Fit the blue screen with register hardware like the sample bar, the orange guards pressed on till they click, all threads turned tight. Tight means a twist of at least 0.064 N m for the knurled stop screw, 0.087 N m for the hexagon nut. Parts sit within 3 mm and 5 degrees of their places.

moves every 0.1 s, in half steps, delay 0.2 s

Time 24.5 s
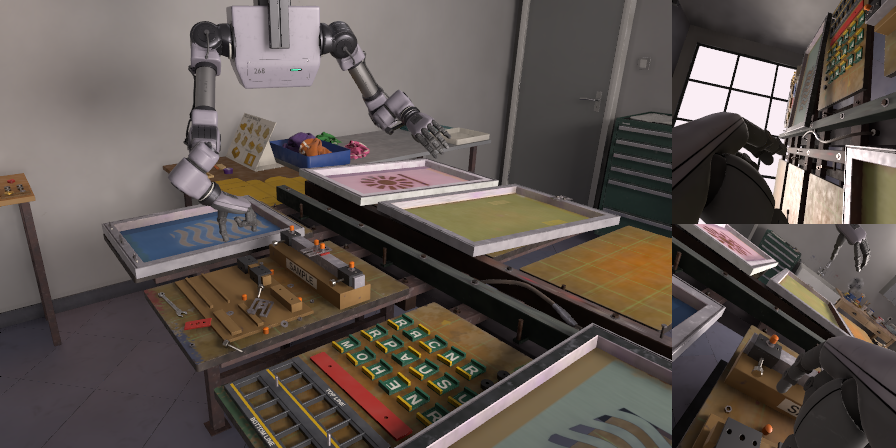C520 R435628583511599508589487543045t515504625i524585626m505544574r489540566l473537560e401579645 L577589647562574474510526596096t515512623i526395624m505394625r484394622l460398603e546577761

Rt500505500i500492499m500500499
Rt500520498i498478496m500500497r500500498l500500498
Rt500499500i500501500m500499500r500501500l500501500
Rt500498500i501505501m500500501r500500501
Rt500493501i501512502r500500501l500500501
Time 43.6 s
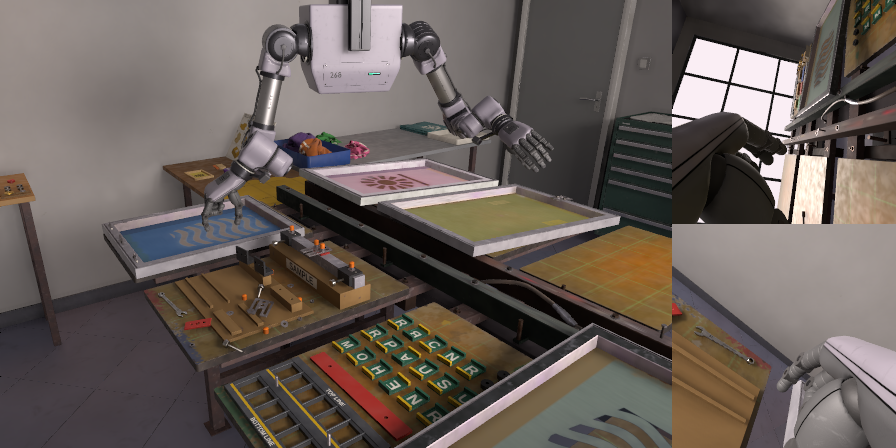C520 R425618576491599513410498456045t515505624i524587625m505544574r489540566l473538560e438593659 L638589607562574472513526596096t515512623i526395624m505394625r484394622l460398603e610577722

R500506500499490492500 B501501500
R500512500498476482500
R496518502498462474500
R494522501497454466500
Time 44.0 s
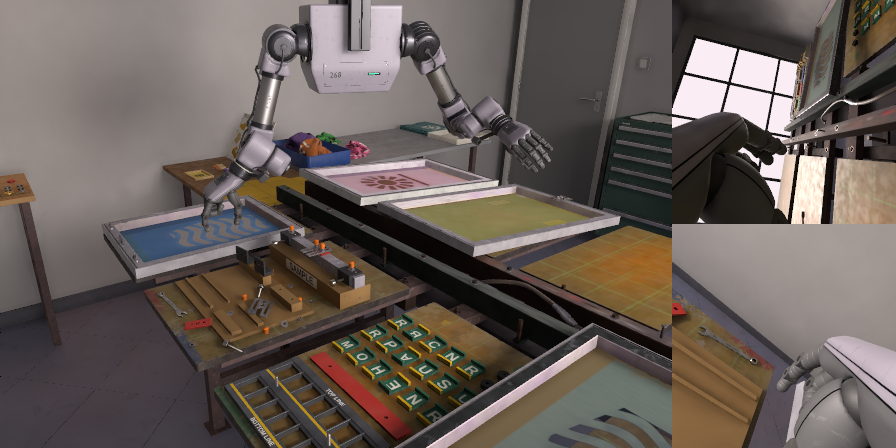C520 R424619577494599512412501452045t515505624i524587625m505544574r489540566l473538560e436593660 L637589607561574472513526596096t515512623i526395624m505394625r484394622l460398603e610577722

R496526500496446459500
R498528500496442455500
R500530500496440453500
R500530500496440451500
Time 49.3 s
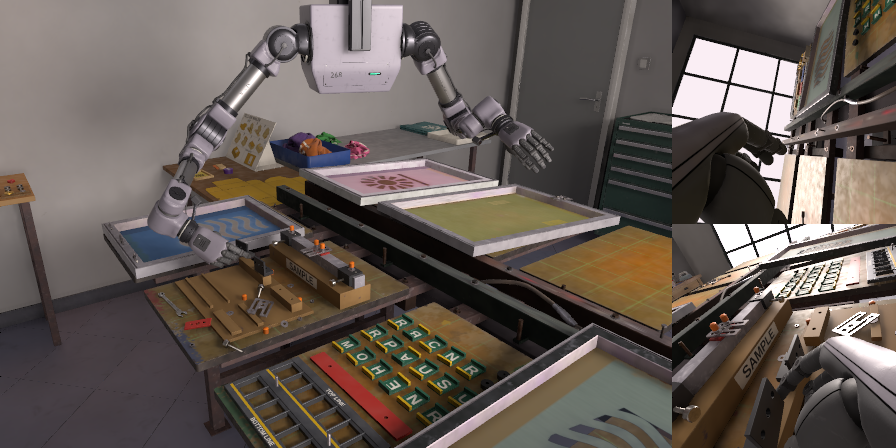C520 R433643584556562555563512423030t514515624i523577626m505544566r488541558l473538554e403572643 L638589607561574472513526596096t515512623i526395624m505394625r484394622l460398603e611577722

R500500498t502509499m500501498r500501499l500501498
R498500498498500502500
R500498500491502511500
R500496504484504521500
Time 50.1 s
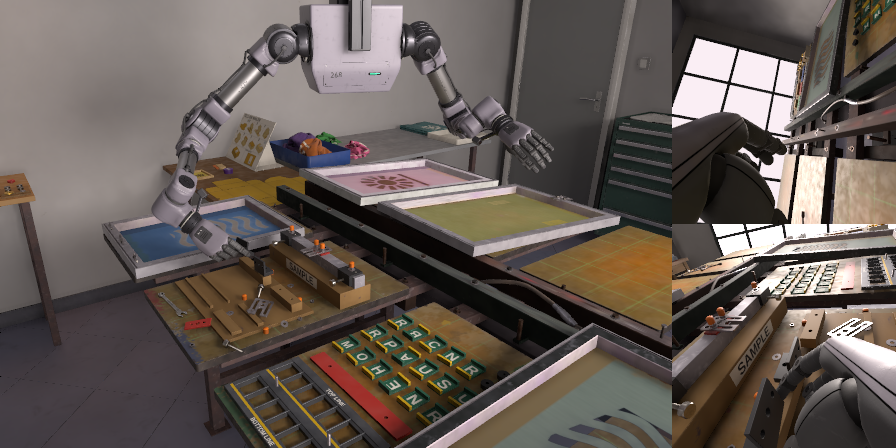C520 R432642584548574547560512421031t515515624i523577626m505545563r488542556l472539551e397567651 L638589607561574472513526596096t515512623i526395624m505394625r484394622l460398603e611577722

R509494507462506545500
R509494507462508545500
R509498507460508545500
R507502507460508547500
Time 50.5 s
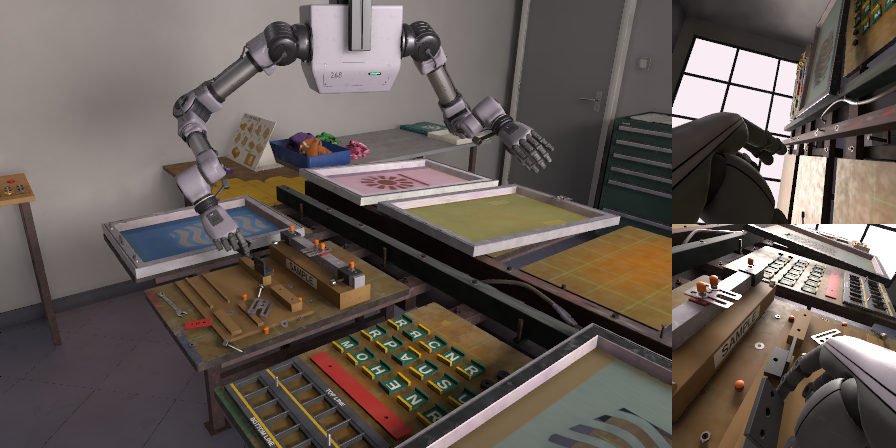C520 R432641584521595523554509416031t515515624i523577626m505545563r488542556l472539551e389559664 L637589607561574472513526596096t515512623i526395624m505394625r484394622l460398603e611577722

R505504507462508547500
R505506507462508547500
R503510506464508547500
R503512506466508545500
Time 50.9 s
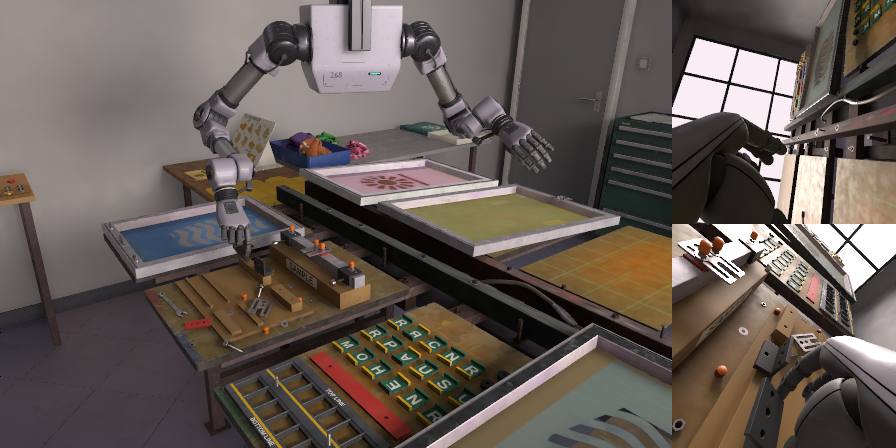C520 R433641585491599495548500412031t515515624i523577626m505545563r488542556l472539551e402571682 L638589607561574472513526596096t515512623i526395624m505394625r484394622l460398603e611577722

R503510506472506538500
R504510504480504526500
R502506502489502515500
hold
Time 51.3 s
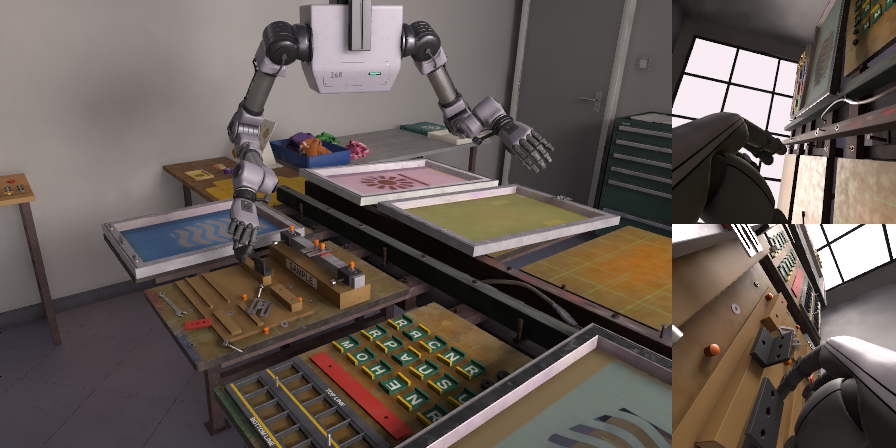C520 R433642585462588474544493411031t515515624i523577626m505545563r488542556l472539551e424581696 L638589607562574472513526596096t515512623i526395624m505394625r484394622l460398603e611577722

hold
hold
R498508498498498500500
R498516500496496502500
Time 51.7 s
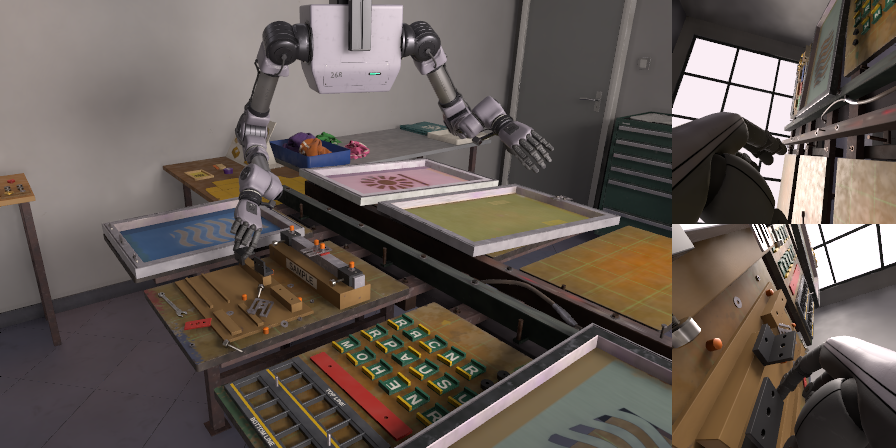C520 R433642585456584470544491411031t515515624i523577626m505545563r488542556l472539551e429582697 L638589607561574472513526596096t515512623i526395624m505394625r484394622l460398603e611577722

R498520500496494504500
R500522502
R502520500498496502500
R502516500
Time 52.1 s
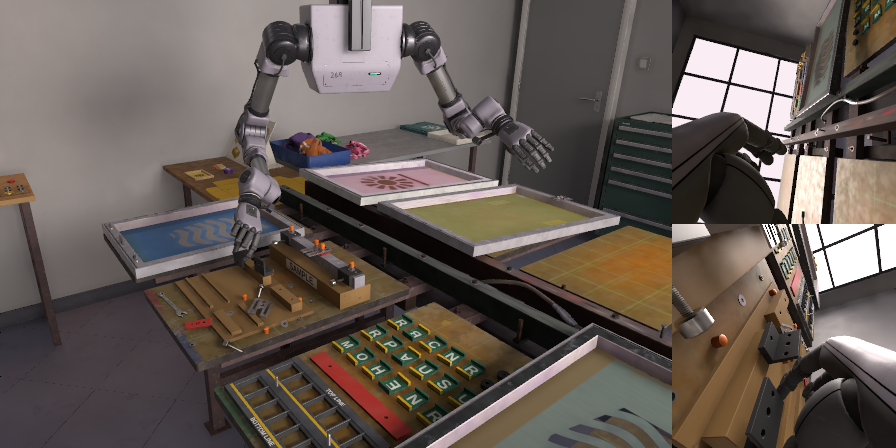C520 R433645585455583467546490412031t515515624i523577626m505545563r488542556l472539551e429582697 L638589607561574472513526596096t515512623i526395624m505394625r484394622l460398603e611577722

R500510500
hold
hold
hold
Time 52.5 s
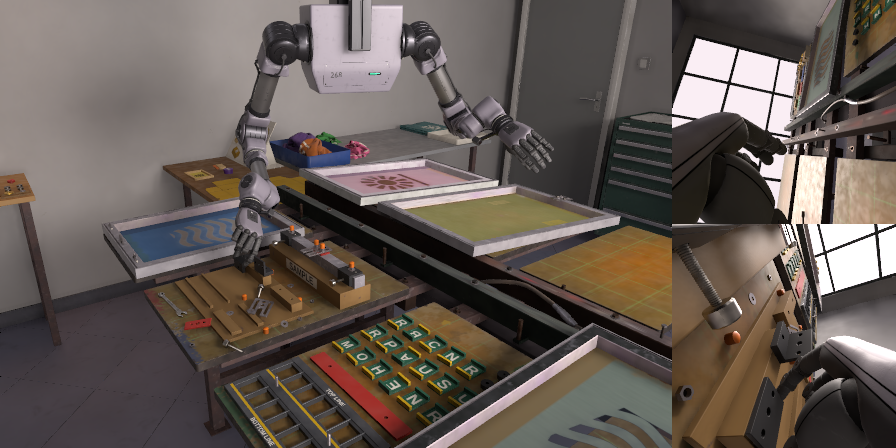C520 R433648585455582465548489413031t515515624i523577626m505545563r488542556l472539551e429583697 L638589607561574472513526596096t515512623i526395624m505394625r484394622l460398603e611577722

Rt501504500i500495500
Rt499500500i500499500
Rt500499500i500501500
hold
Rt500499500i500501500
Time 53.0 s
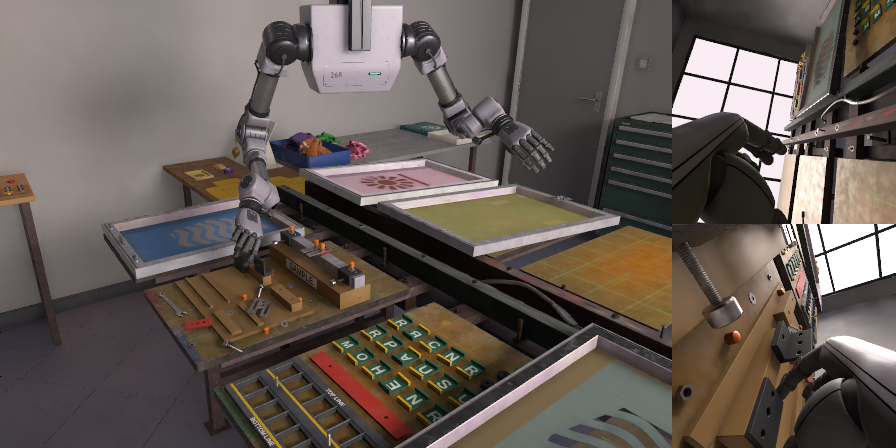C520 R433648585455582465548489413032t515514624i523578626m505545563r488542556l472539551e429583696 L638589607561574472513526596096t515512623i526395624m505394625r484394622l460398603e611577722

Rt500499500i500501500
Rt500495500i500505500m500500501
Rt501493500i501508500m500499505r500499505l500499504
Rm500500506r500498506l501498505
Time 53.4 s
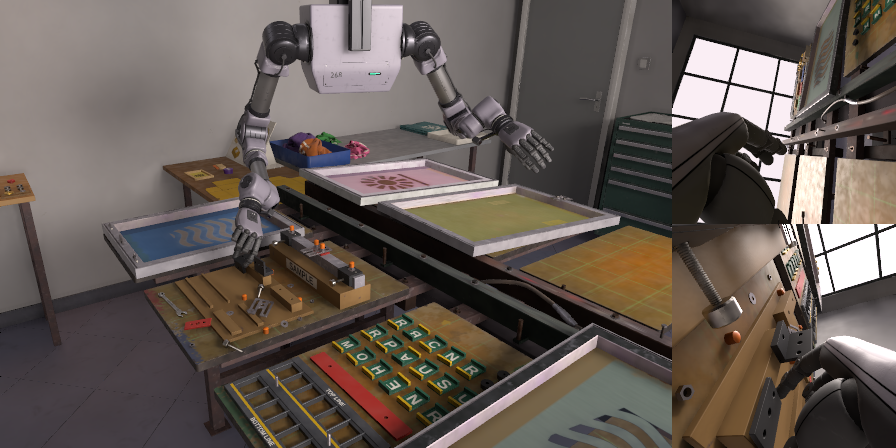C520 R433648585455582465548489413034t515513624i523579626m505545563r488542556l472539551e429583696 L638589607561574472513526596096t515512623i526395624m505394625r484394622l460398603e611577722

Rt500497500m500500506r500498508l501498505
Rm500500506l500499505
Rm500499505r500500504
hold
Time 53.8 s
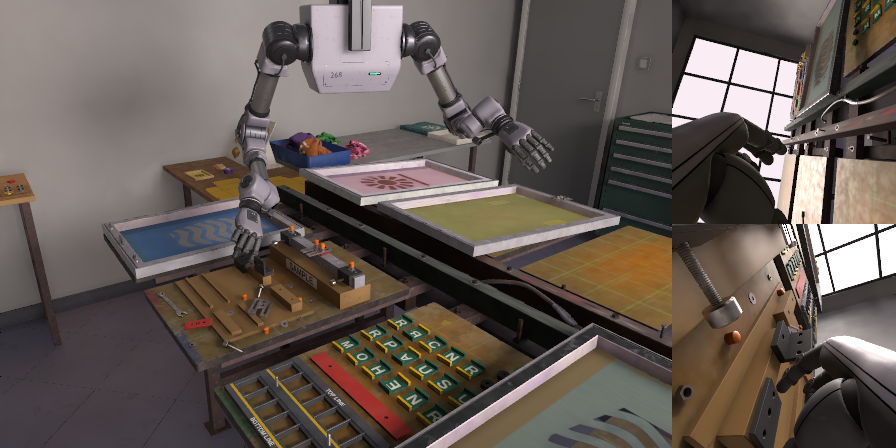C520 R433648585455582465548489413044t515506624i524587626m505544569r489540563l473537556e429583696 L638589607561574472513526596096t515512623i526395624m505394625r484394622l460398603e611577722

Rm500500502
R500490500l500500501
R500472500
R498462500502494498500
R498464500506484497500
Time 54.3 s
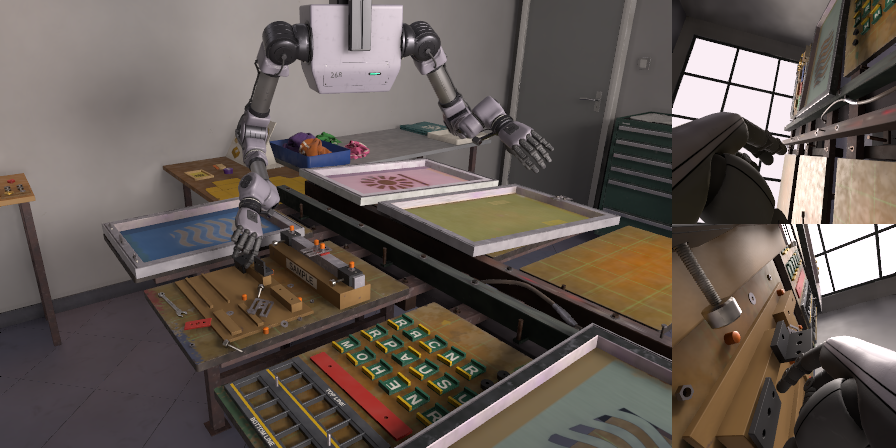C520 R433648585455582465548489413044t515506624i524587626m505544574r489540566l473537559e429583697 L638589607561574472513526596096t515512623i526395624m505394625r484394622l460398603e611577722

R496476500513468493500
R496486500519452490500
R494492497521442486500
R494494497523440486500
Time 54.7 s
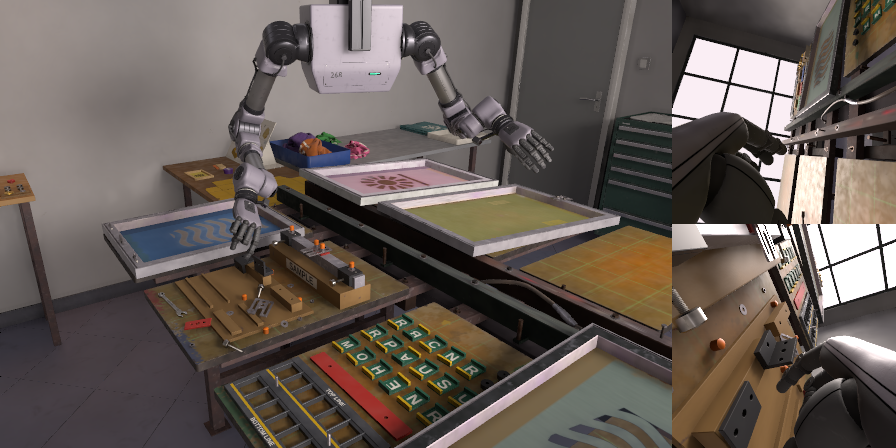C520 R433641585461585464557492418044t515506624i524587626m505544574r489540566l473537560e421579697 L638589607561574472513526596096t515512623i526395624m505394625r484394622l460398603e611577722

R496496498523442486500
R496496498521446488500
R496496498521448488500
R494498497521448488500
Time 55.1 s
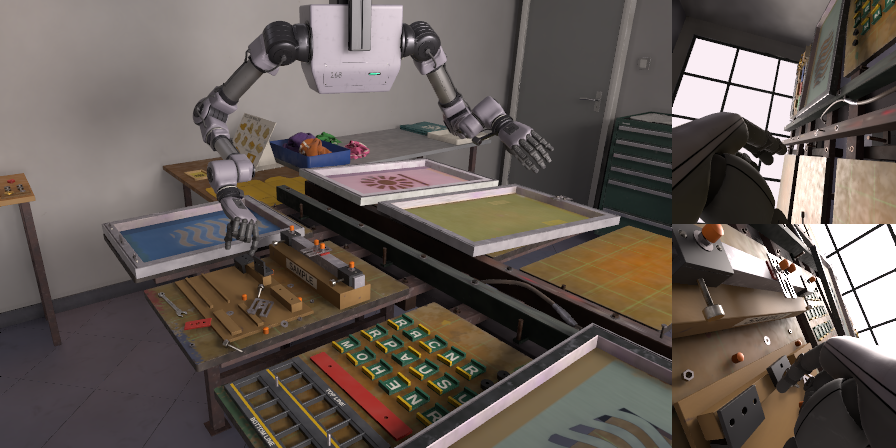C520 R433640585484593467585496447044t515506624i524587626m505544574r489540566l473537560e395564682 L637589607561574472513526596096t515512623i526395624m505394625r484394622l460398603e611577722

R494496495523444486500
R497494494526438484500
R499492490528434482500
R501496492528432482500
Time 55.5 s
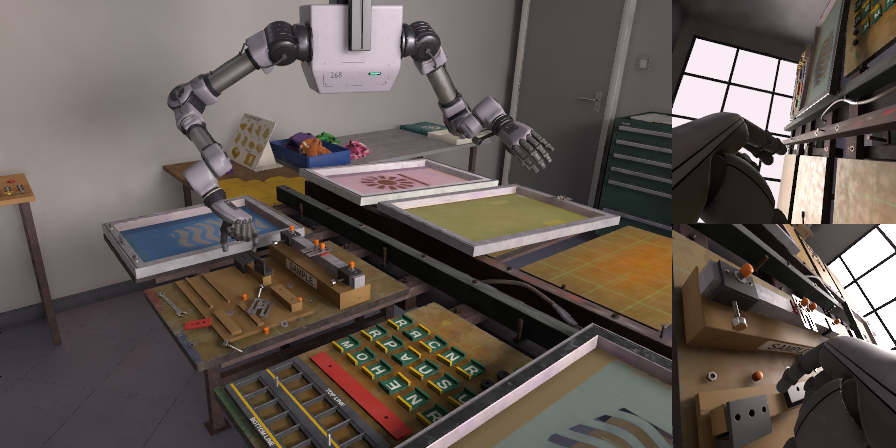C520 R432640585502598478598494482044t515506624i524587626m505544574r489540566l473537560e385553663 L637589607561574472513526596096t515512623i526395624m505394625r484394622l460398603e611577722

R501498492526438484500
R499498494523444488500
R501498494519458492500
R500500498514470495500
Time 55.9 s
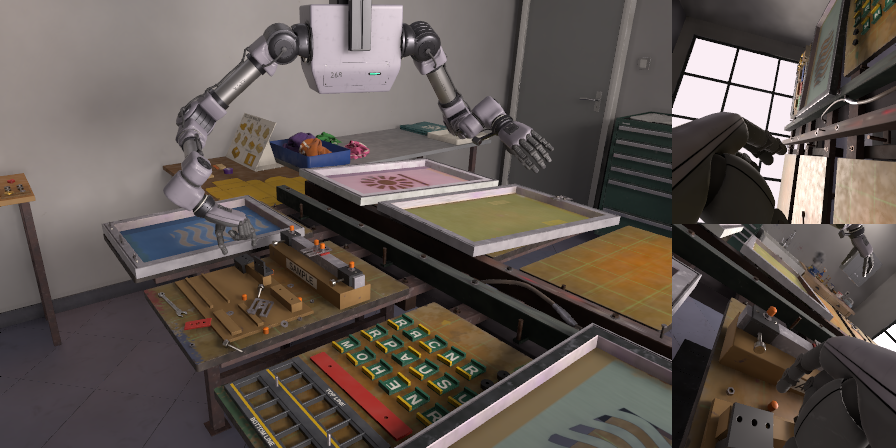C520 R433639584519598500595482525044t515506624i524587626m505544574r489540566l473537560e396567649 L638589607562574472513526596096t515512623i526395624m505394625r484394622l460398603e611577722

hold
R500502500
hold
hold
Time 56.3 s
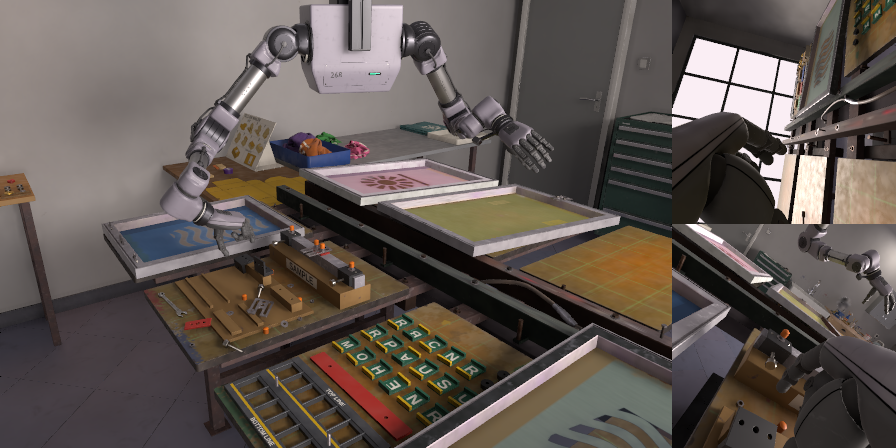C520 R433638584522597513586474544044t515506624i524587626m505544574r489540566l473537560e406574639 L638589607562574472513526596096t515512623i526395624m505394625r484394622l460398603e611577722

Rt500501500i500499500
Rt500504500i500497500
hold
Ri500497500
Rt500503500i500497500
Rt500506500i499493499m500500499l500500499
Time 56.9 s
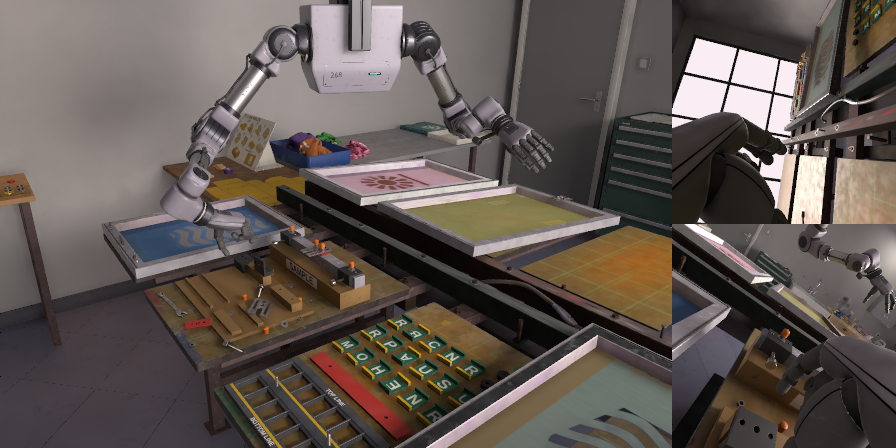C520 R433639584522597514586474544039t515510624i524584626m505544574r489540566l473537560e407574639 L638589607561574472513526596096t515512623i526395624m505394625r484394622l460398603e611577722

Rt500498500i500501500m500499500l500501500
Rt500499500i500500499m500499500
Rt500499500i500501500m500500501
Ri500499500
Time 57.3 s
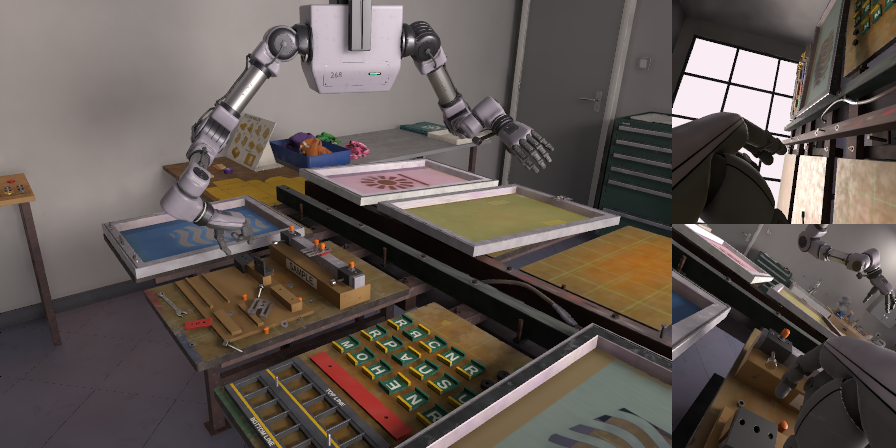C520 R433639584522597514586474544035t515512624i524581626m505543574r489540566l473538559e407574639 L638589607561574472513526596096t515512623i526395624m505394625r484394622l460398603e611577722

Rl500499500
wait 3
R500504500
R504520502502500500500
R507536507
R511544507502502500500
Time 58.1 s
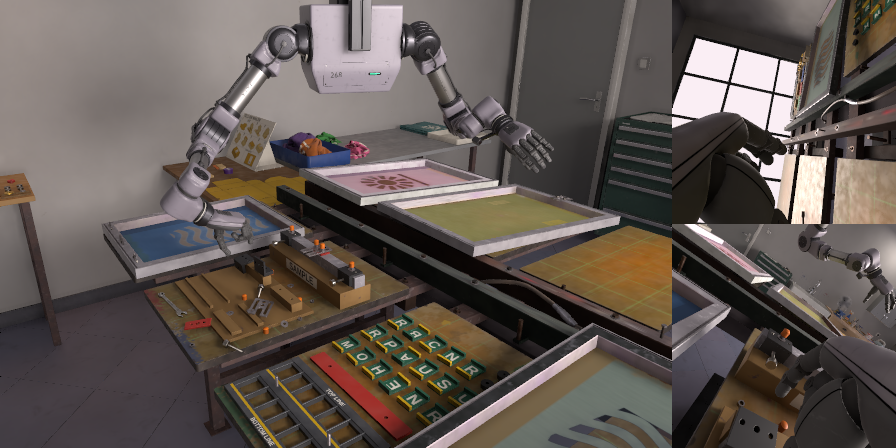C520 R433639584522597514586474543035t515512624i524581626m505543575r489540566l473537560e407574639 L638589607561574472513526596096t515512623i526395624m505394625r484394622l460398603e611577722

R508540505
R506530503
R506522505
hold
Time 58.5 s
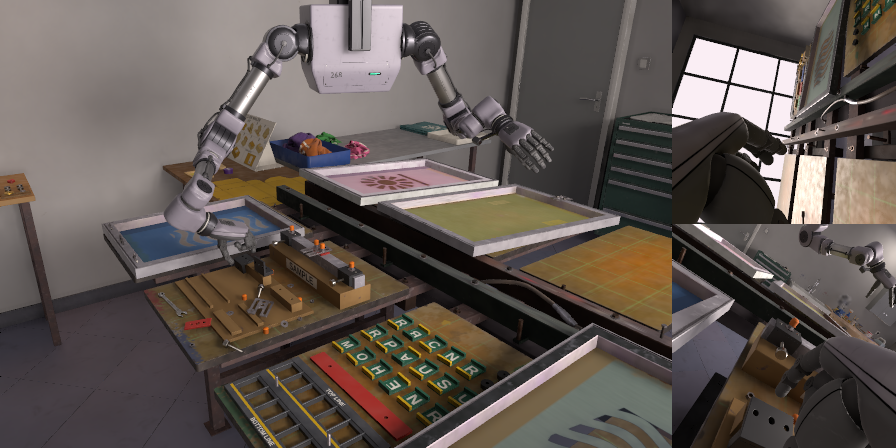C520 R434647585522596515587474542035t515512624i524581626m505543575r489540566l473537560e412578638 L638589607561574472513526596096t515512623i526395624m505394625r484394622l460398603e611577722

hold
hold
Rt500501500i500498500
Rt500504500i500495500
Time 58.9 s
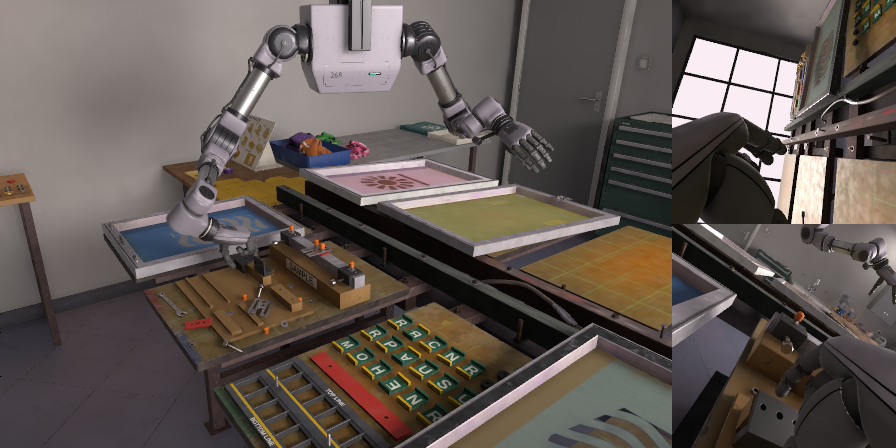C520 R435649586522596515587474542035t515512624i524581626m505543575r489540566l473537560e414579638 L638589607561574472513526596096t515512623i526395624m505394625r484394622l460398603e611577722

hold
Rt500504500i500495500
Rt500504500i500495500
Ri500495500
Rt500504500i500495500
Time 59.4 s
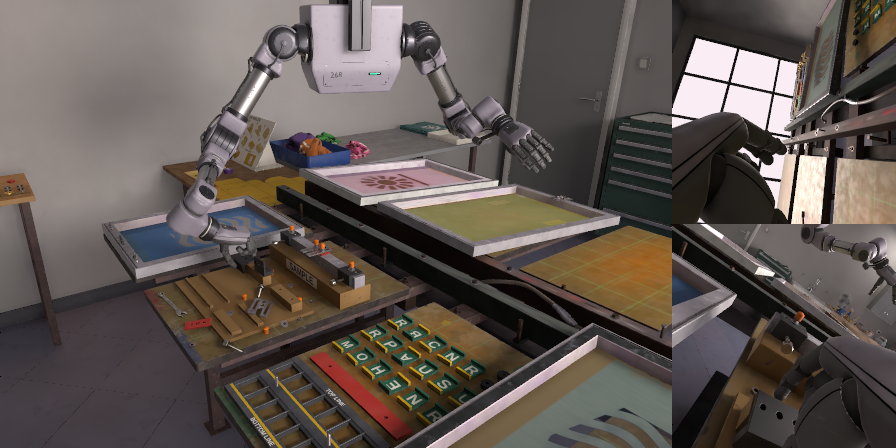C520 R435649586522596515587474542029t515516624i523576626m505543575r489540566l473537560e414579638 L638589607561574472513526596096t515512623i526395624m505394625r484394622l460398603e611577722

Rt500504500i500495500
Rt500503499i500497499m500500499
Rt501507499i500493498m500500497r500500498l500501498
R498498500t501508499i499492498r500500497l500500497
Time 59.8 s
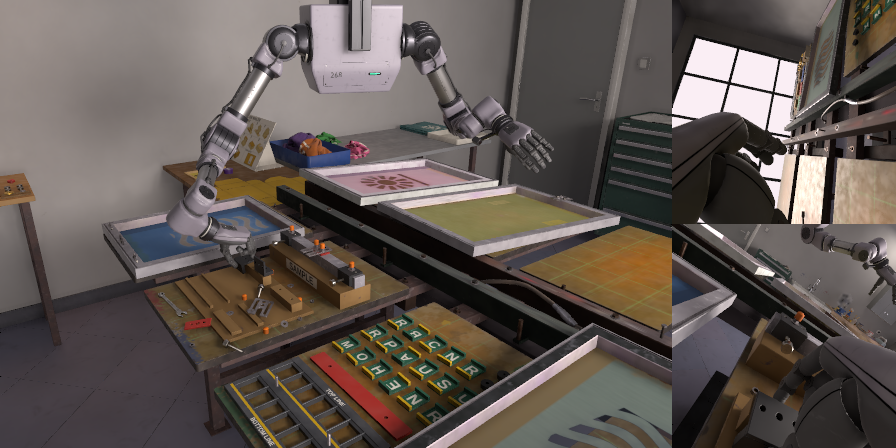C520 R435649586522596515587474542024t515518625i523572626m505543575r489540566l473537560e414579638 L638589607561574472513526596096t515512623i526395624m505394625r484394622l460398603e611577722

R498492498t501509499i499492499m500500497
R496484496t501509499m500500497r500500497l500500498
R494476495m500500497r500500497l500500498
R492466495i499491498m500500497l500500498
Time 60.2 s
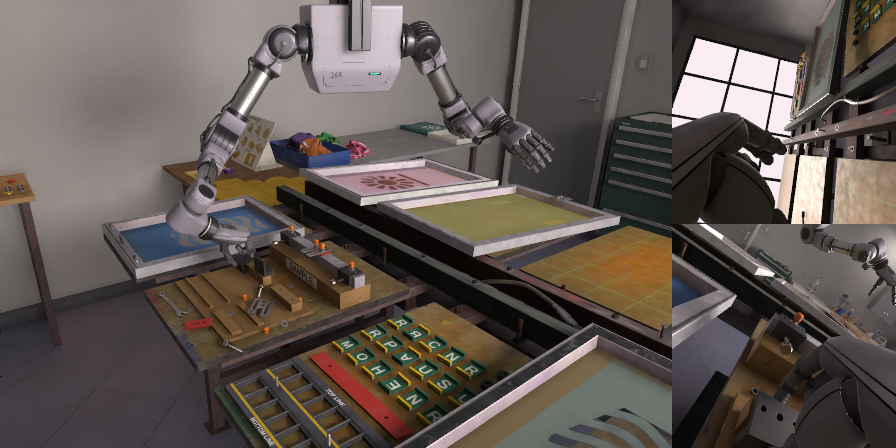C520 R435648586521596515587474542023t515519624i523571626m505544571r489540563l473537557e414579638 L638589607561574472513526596096t515512623i526395624m505394625r484394622l460398603e611577722

R492450497m500500497r500500497l500500498
R496440498
R498446498i499492498m500500497r500501497l500501498
R500460500
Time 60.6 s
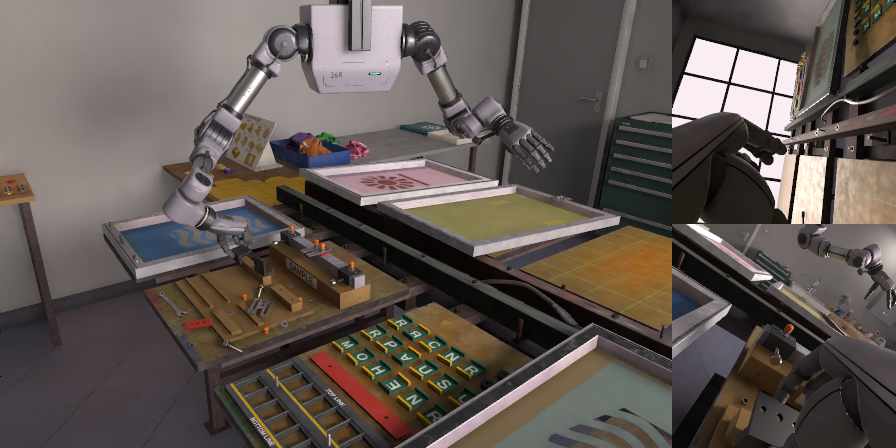C520 R434640585521597515587474542023t515519624i523570626m505544567r489540559l473537555e409576639 L638589607561574472513526596096t515512623i526395624m505394625r484394622l460398603e611577722

R500478500m500500497r500501498l500501498
hold
hold
Rm500501499r500501499l500501499
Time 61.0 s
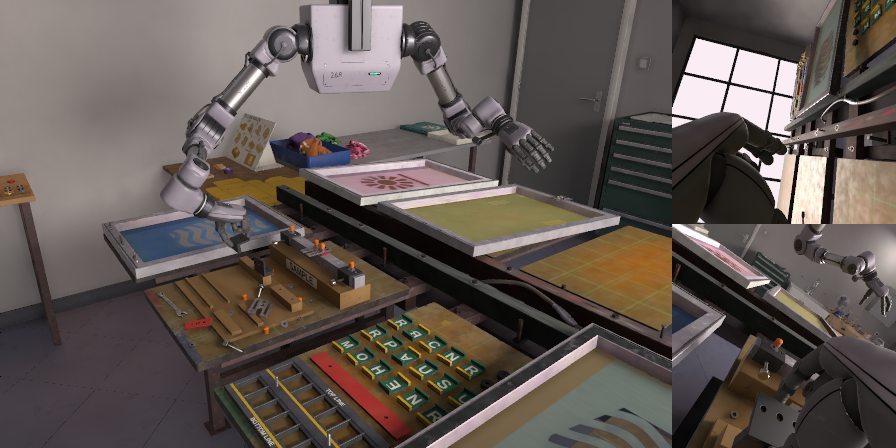C520 R433633585521597515587474542023t515519624i523570626m505544564r488541557l473539552e403571641 L638589607561574472513526596096t515512623i526395624m505394625r484394622l460398603e611577722

B500496496
B501485487
B501471475
B501457463
B500447454
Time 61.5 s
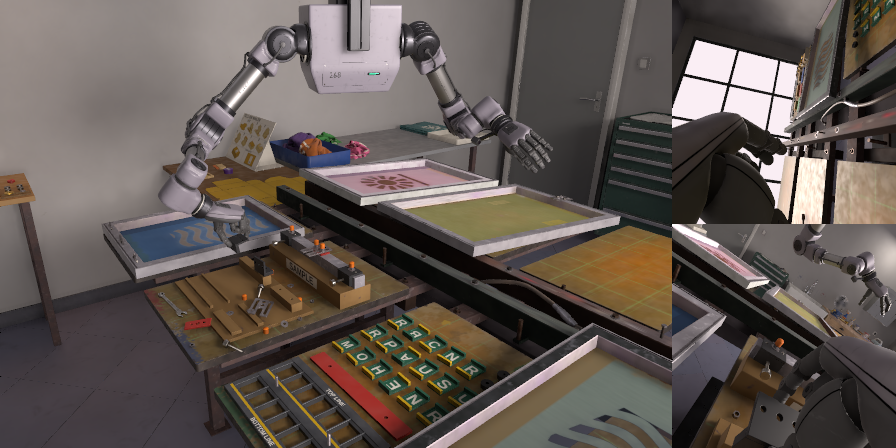C520 R431634585522596515587474541024t515519624i523570626m505545563r488542556l472540551e401571641 L635589605561574471515526596096t515512623i526395624m505394625r484394622l460398603e609577720

B500440448
B500436445
B501435443
B501439447
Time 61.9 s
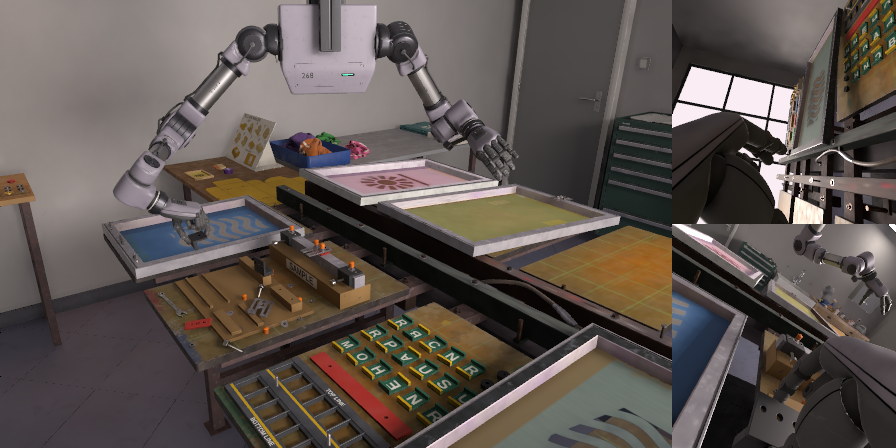C520 R399633591523597512592474530024t515519624i523570626m505545563r488542556l472540551e376571651 L604589585557574464526525593096t515512623i526395624m505394625r484394622l460398603e593577703

B501445452
B500455461
B500467471
B500481483
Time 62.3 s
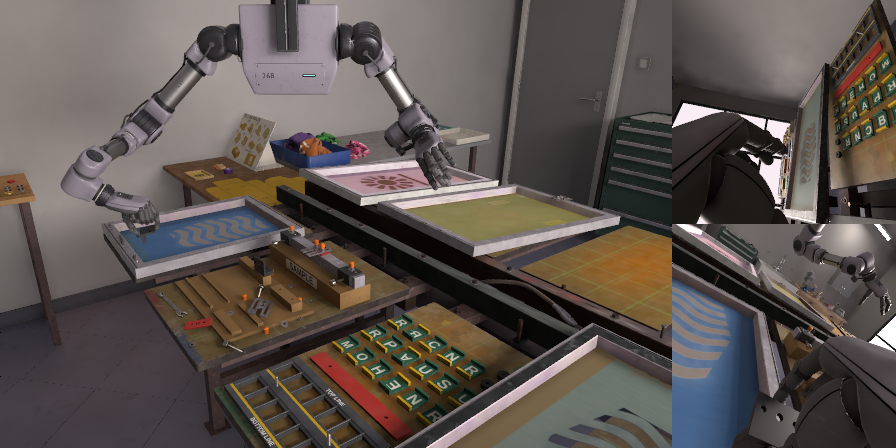C520 R360633604525596508595474516024t515519624i523570626m505545563r488542556l472540551e348571666 L562589567551574455540525588096t515512623i526395624m505394625r484394622l460398603e570578685

hold
hold
hold
hold
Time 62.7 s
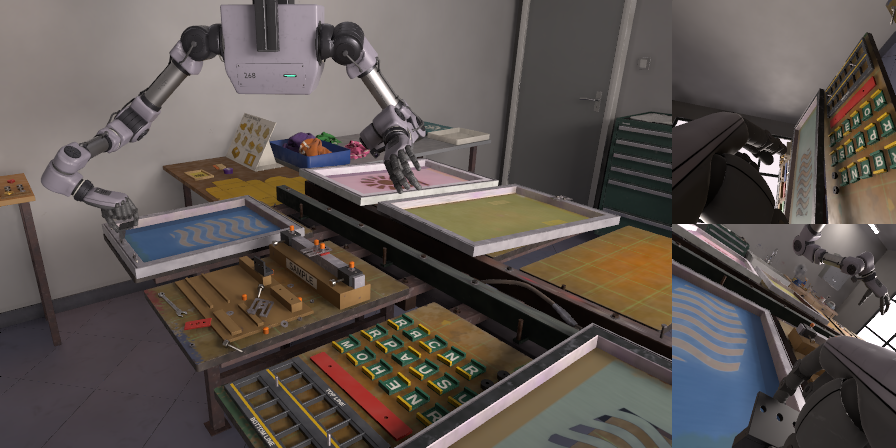C520 R346633611525596507596474510024t515519624i523570626m505545563r488542556l472540551e338571673 L546589562548574453545526585096t515512623i526395624m505394625r484394622l460398603e560578679

hold
hold
R486500517500496502500
R470498537498492504500
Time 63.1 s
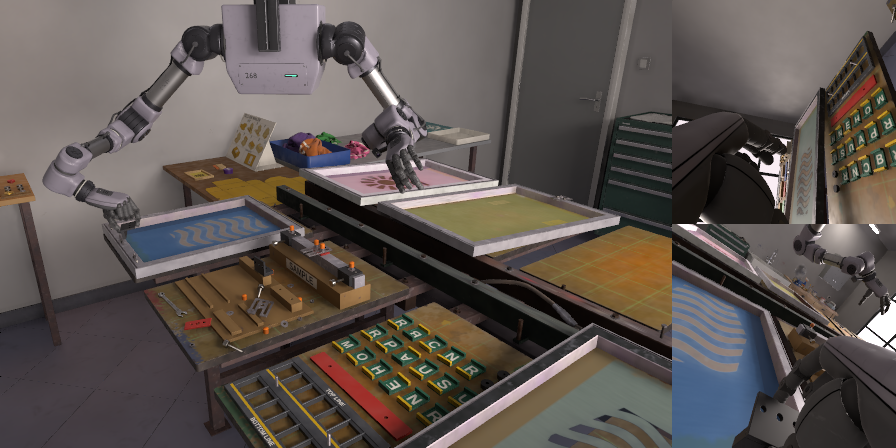C520 R348633610525596507596474510024t515519624i523570626m505545563r488542556l472540551e338571673 L547589562548574453545526585096t515512623i526395624m505394625r484394622l460398603e561577679

R452498562495486506500
R439496577495484506500
R432496586495482506500
R430496590495480508500t502509498l500501499
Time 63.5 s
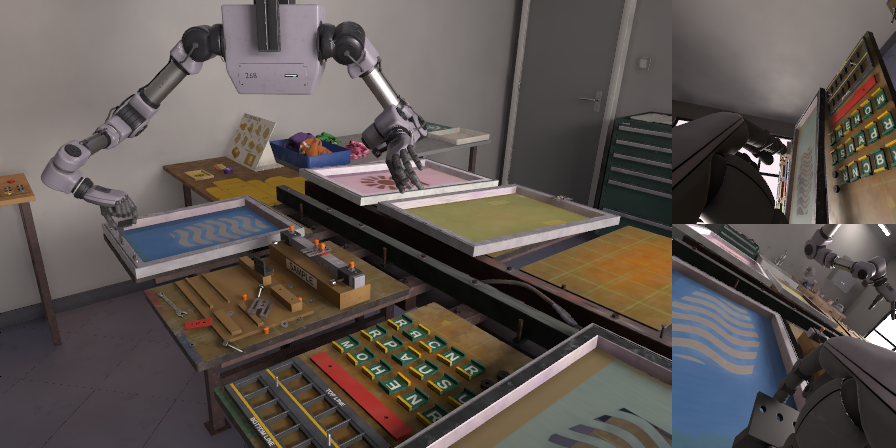C520 R342633617523597507596477516024t514519624i523570626m505545563r488542556l472540551e334567678 L547589562548574452545526585096t515512623i526395624m505394625r484394622l460398603e561577679

R427498594495480510500
R430496590495480508500
R434496582497482508500
R441498575497484506500
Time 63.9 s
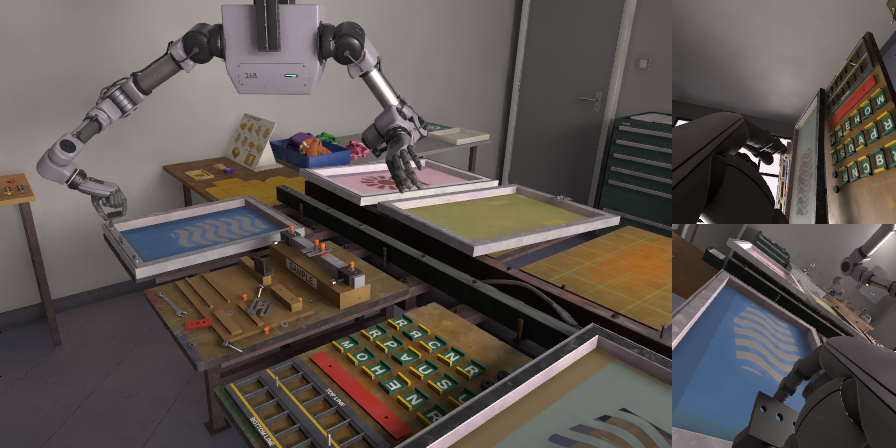C520 R327633636517598506594482530024t515519624i523570626m505545563r488542556l472540551e324552687 L547589562548574452545526585096t515512623i526395624m505394625r484394622l460398603e561577679

R461512551498488504500
R479526528
R497522510
hold
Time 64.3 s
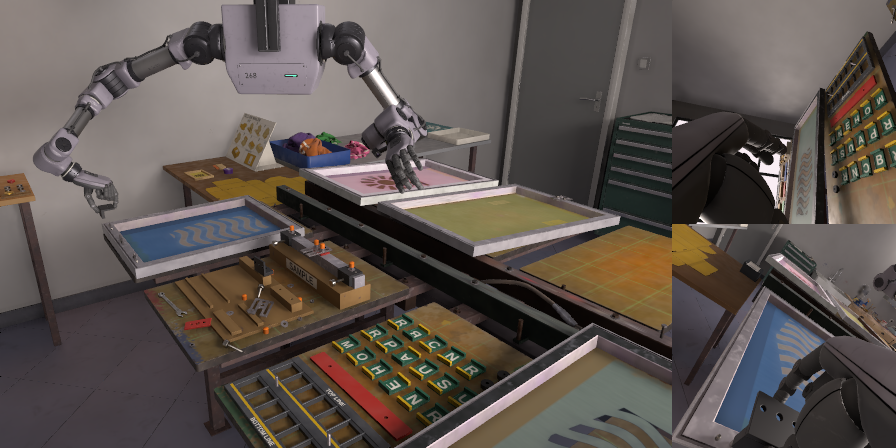C520 R315633650512599505591487540024t515519624i523570626m505545563r488542556l472540550e319540690 L547589562548574452545526585096t515512623i526395624m505394625r484394622l460398603e561577679

hold
R498516500497498506500
R498530500493496509500
R500536500493496509500
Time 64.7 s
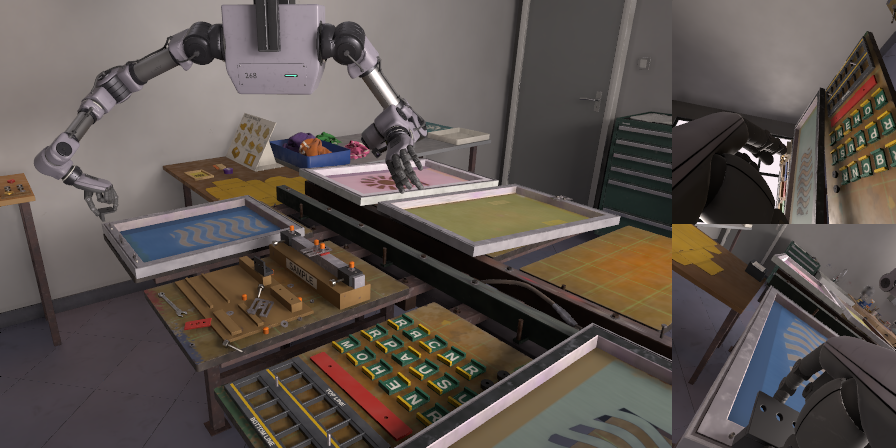C520 R315636652512599505590487541024t515519624i523570626m505545563r488542556l472540550e321543691 L547589562548574452545526585096t515512623i526395624m505394625r484394622l460398603e561577679

R498530500
R500518500
hold
R498500502500500502500
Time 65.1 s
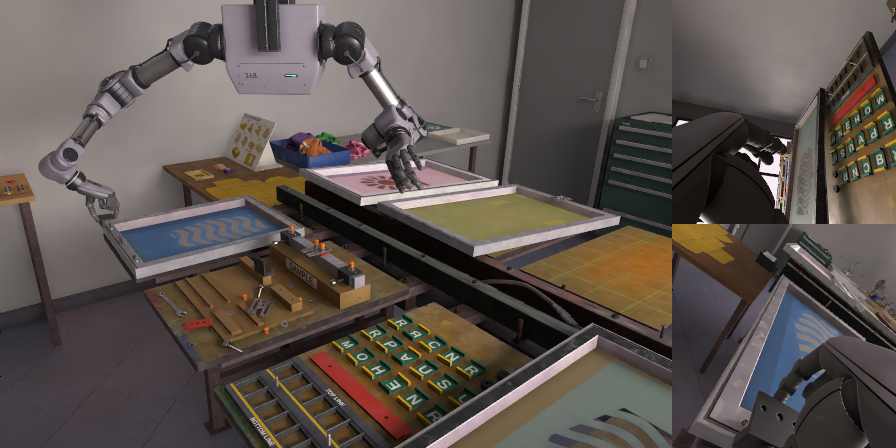C520 R314642652507600501590493543024t515519624i523570626m505545563r488542556l472540550e324549692 L547589562548574453545526585096t515512623i526395624m505394625r484394622l460398603e561577679

hold
hold
R500504500
R502508500498502498500
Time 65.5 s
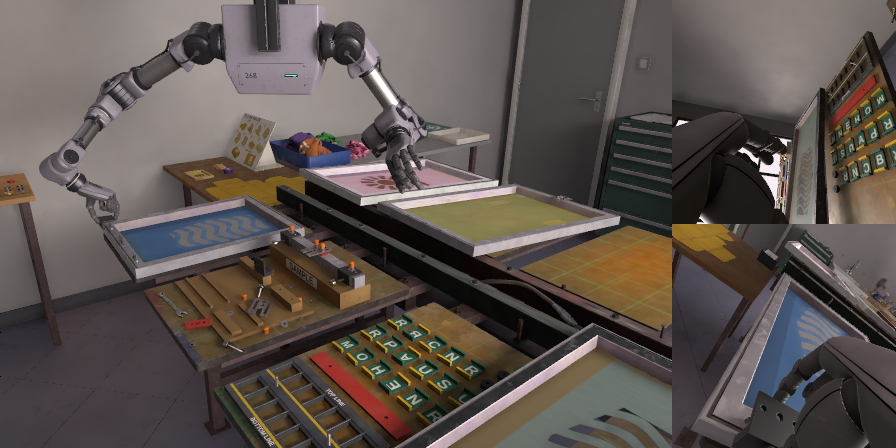C520 R314643652506600501590494543024t515519624i523570626m505545563r488542556l472540550e324549693 L547589562548574452545526585096t515512623i526395624m505394625r484394622l460398603e561577679

R502512500
R500512500
R500510498500500498500
R500508498502500498500
